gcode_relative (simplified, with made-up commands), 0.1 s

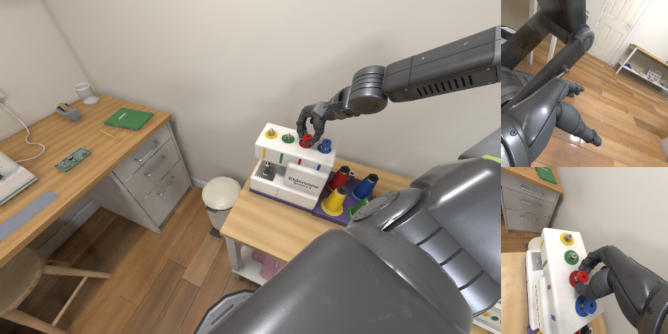R 316 -466 1024, 0 0 -100, 98 -18 0, 26, tips 15 26 125, 24 67 126, 7 67 126, -10 40 66, -22 39 59. L -83 334 539, -77 44 -47, 51 86 -3, 96, tips 15 12 123, 21 -106 124, 4 -106 125, -13 -107 122, -28 -104 102. Base. Head -37 49. Camera 58 -49 1418, 51 -40 -76, -61 -80 1

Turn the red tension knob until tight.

T1 G91 G1 X0.0 Y-0.5 Z0.0 A0.0 B0.0 C-0.5 S7.3
T1 M100 (thumb) 0.1 2.6 -0.8
